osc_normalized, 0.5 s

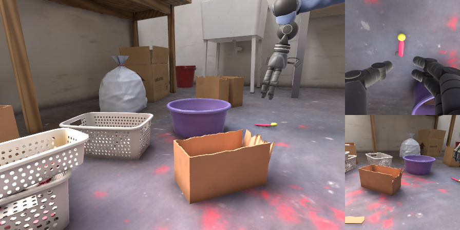R 496 -519 162, 14 -10 -99, 76 65 4, 41, tips 0 -33 177, 15 31 178, -15 31 178. Camera 1135 235 309, -23 -94 -26, -97 25 -3

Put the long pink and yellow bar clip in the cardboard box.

[-0.033, -0.011, -0.310, 0.017, 0.050, 0.013, 0.46, 0.000, 0.000, 0.000, 0.000, 0.000, 0.000, 0.000, 0.000, 0.000]
